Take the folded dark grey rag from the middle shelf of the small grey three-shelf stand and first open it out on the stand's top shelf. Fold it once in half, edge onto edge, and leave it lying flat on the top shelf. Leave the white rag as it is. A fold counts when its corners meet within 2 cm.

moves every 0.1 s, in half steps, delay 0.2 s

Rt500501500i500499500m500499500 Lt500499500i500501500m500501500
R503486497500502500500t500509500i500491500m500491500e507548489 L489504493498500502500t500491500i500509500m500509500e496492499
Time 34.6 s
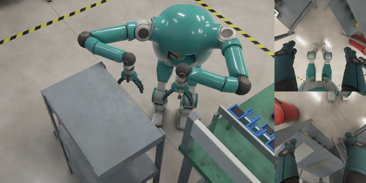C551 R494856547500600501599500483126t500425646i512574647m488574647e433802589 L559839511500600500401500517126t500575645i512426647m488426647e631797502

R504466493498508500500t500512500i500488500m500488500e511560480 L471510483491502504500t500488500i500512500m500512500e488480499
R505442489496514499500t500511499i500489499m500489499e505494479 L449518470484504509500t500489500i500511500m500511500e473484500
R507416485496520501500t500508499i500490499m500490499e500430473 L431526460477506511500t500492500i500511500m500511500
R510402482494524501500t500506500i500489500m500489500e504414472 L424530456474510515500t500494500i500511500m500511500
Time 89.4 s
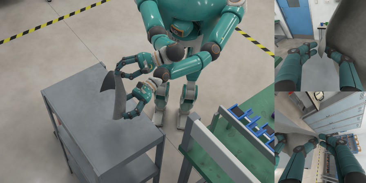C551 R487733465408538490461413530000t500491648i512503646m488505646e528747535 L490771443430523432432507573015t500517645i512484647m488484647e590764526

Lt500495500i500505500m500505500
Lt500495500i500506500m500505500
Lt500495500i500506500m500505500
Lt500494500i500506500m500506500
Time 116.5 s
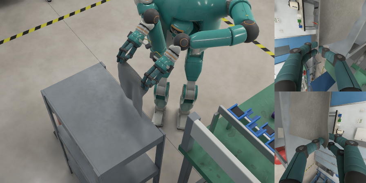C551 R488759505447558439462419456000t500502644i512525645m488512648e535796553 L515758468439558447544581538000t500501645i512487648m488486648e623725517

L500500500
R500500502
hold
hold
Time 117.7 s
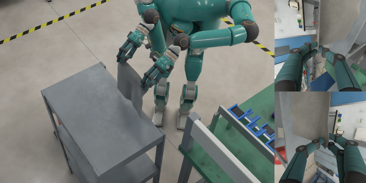C551 R488759506447558439462419456000t500502644i512525645m488512648e535797553 L514758468439558447544581538000t500501645i512487648m488486648e622725517

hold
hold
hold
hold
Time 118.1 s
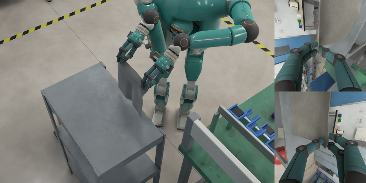C551 R488759506447558439462419456000t500502644i512525645m488512648e535797553 L514758468439558447544581538000t500501645i512487648m488486648e622725517

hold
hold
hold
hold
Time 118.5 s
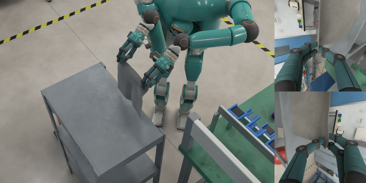C551 R488759506447558439462419456000t500502644i512525645m488512648e535797553 L514758468439558447544581538000t500501645i512487648m488486648e622725517

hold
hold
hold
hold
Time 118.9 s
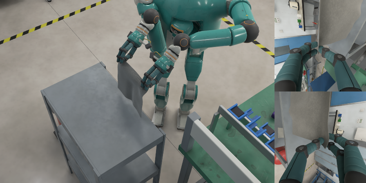C551 R488759506447558439462419456000t500502644i512525645m488512648e535797553 L514758468439558447544581538000t500501645i512487648m488486648e622725517

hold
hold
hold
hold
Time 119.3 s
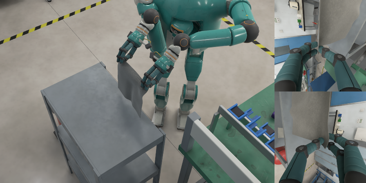C551 R488759506447558439462419456000t500502644i512525645m488512648e535797553 L514758468439558447544581538000t500501645i512487648m488486648e622725517

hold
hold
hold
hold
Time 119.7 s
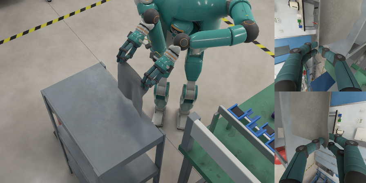C551 R488759506447558439462419456000t500502644i512525645m488512648e535797553 L514758468439558447544581538000t500501645i512487648m488486648e622725517

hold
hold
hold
R498506500 L504506501
R495512497 L507514504
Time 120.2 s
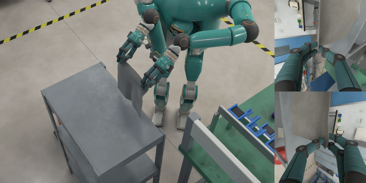C551 R488759506447558439462419456000t500502644i512525645m488512648e535797553 L514758468439558447544581538000t500501645i512487648m488486648e622725517

R489522493 L507524504502498498500
R484528490 L502528500
R475534484 L486536491
R466540478 L472540479
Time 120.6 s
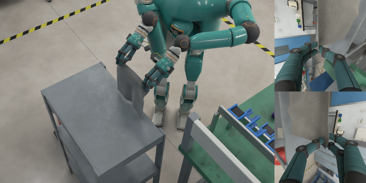C551 R486762504447558439462419456000t500502644i512525645m488512648e535799554 L516762469439559447544581539000t500501645i512487648m488486648e623726517

R463544475 L465544474
R463544475 L465544474
R464544477 L467544476
R464544477 L467544476
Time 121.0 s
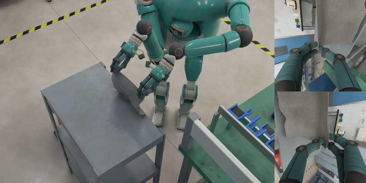C551 R481770500447558439462419456000t500502644i512525645m488512648e532804558 L511770465440560447545580539000t500501645i512487648m488486648e618731516

R464544477 L467544476
R464544477 L467546474
R467544476 L469546474
R466546478 L468546476
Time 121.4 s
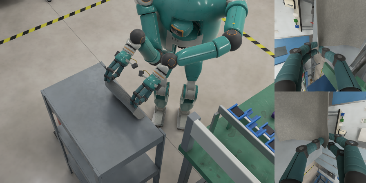C551 R472780495446558439462419456000t500502644i512525645m488512648e529808561 L502780459439560447545580539000t500501645i512487648m488486648e608738517

R466546478 L468546476
R466546480 L468544478
R471536483 L475536482
R480526489 L483528486
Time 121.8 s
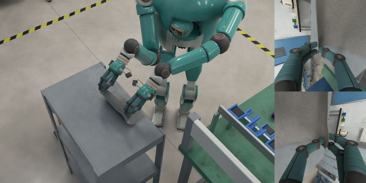C551 R465790489446558439462419456000t500502644i512525645m488512648e526812564 L495790454439559447544580539000t500501645i512487648m488486648e597746521

R489514493 L492514492
hold
hold
hold
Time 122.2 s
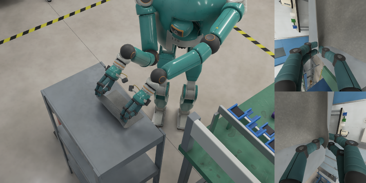C551 R462795487446558439462419456000t500502644i512525645m488512648e523813566 L492795452439559447544581539000t500501645i512487648m488486648e588752526

R507486506 L508486502
R518470510 L517468506
R529450515 L530448511
R537440519 L539438517
R538434521 L541432518
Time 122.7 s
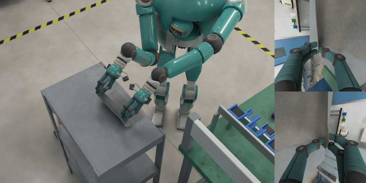C551 R463793488446558439462419456000t500502644i512525645m488512648e524812565 L493793453439559447544581539000t500501645i512487648m488486648e592749524

R540434522 L541432518
R542436524 L543434520500500500500
R545440527 L546438523
R551448530 L551446528
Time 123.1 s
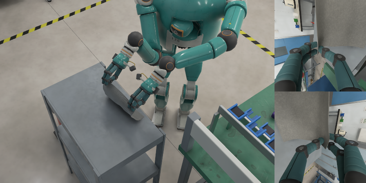C551 R472778492446558439462419456000t500502644i512525645m488512648e528807560 L501778457439559447544581539000t500501645i512487648m488486648e605739518

R554454535 L556452533
R557460540 L559458538500500500500
R558464542 L560462541
R560478543 L562476543
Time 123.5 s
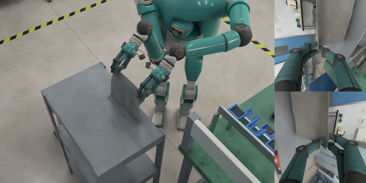C551 R481768498447558439462419456000t500502644i512525645m488512648e533801556 L510768462439559447544581539000t500501645i512487648m488486648e619730516

R560492543 L562492541
R546514533 L548512532
R529530519 L532528520
R512534509 L516534510
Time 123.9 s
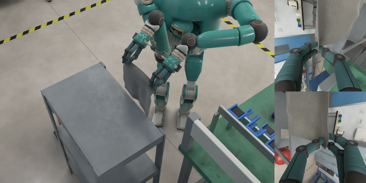C551 R496762508447558438462419456000t500502644i512525645m488512648e540800557 L525761472439559447544581539000t500501645i512487648m488486648e634725517

R505528503 L505528503
R502516502 L502518500
hold
L502500500
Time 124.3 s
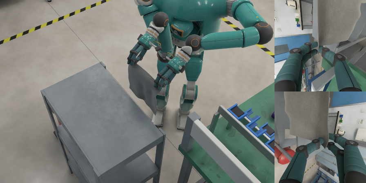C551 R500768511447558439462419456000t500502644i512525645m488512648e543805564 L529767475439559447544581539000t500501645i512487648m488486648e638728516

hold
hold
hold
hold
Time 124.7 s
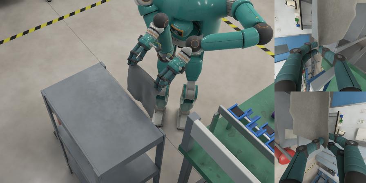C551 R500768511447558439462419456000t500502644i512525645m488512648e543805565 L529768475439559447544581539000t500501645i512487648m488486648e638728516

hold
hold
hold
hold
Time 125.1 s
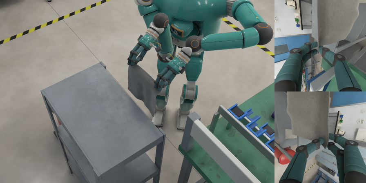C551 R500768511447558439462419456000t500502644i512525645m488512648e543805565 L529768475439559447544581539000t500501645i512487648m488486648e638728516

hold
hold
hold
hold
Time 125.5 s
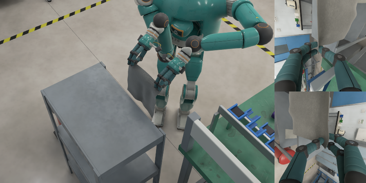C551 R500768511447558439462419456000t500502644i512525645m488512648e543805565 L529768475439559447544581539000t500501645i512487648m488486648e638728516

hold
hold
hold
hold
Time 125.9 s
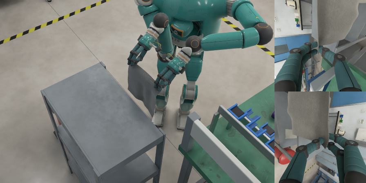C551 R500768511447558439462419456000t500502644i512525645m488512648e543805565 L529768475439559447544581539000t500501645i512487648m488486648e638728516

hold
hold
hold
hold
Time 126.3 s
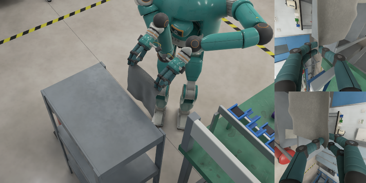C551 R500768511447558439462419456000t500502644i512525645m488512648e543805565 L529768475439559447544581539000t500501645i512487648m488486648e638728516

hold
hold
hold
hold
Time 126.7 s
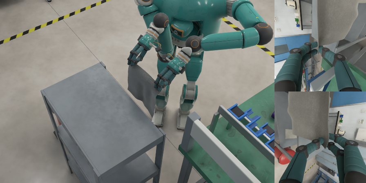C551 R500768511447558439462419456000t500502644i512525645m488512648e543805565 L529768475439559447544581539000t500501645i512487648m488486648e638728516

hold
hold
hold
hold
